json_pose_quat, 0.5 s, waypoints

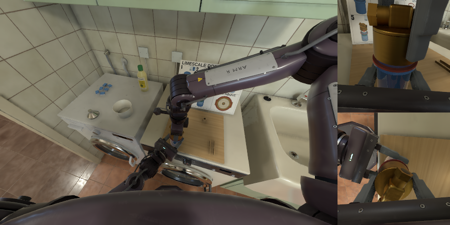R 402 -34 126, 0 0 -100, 99 -11 0, 66. L 410 -40 64, 78 -61 -14, -61 -79 0, 56. Base. Camera 130 1 620, 63 1 -78, 1 -100 0
{"right": {"position": [0.402, -0.034, 0.126], "rotation": [0.002, 0.746, 0.666, 0.001], "gripper": 0.066}, "left": {"position": [0.410, -0.040, 0.064], "rotation": [0.213, 0.714, -0.245, 0.620], "gripper": 0.056}, "base": [0.000, 0.000, 0.000]}

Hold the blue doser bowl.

{"right": {"position": [0.402, -0.033, 0.126], "rotation": [0.002, 0.980, 0.200, 0.001], "gripper": 0.056}, "left": {"rotation": [0.213, 0.715, -0.246, 0.619], "gripper": 0.046}}
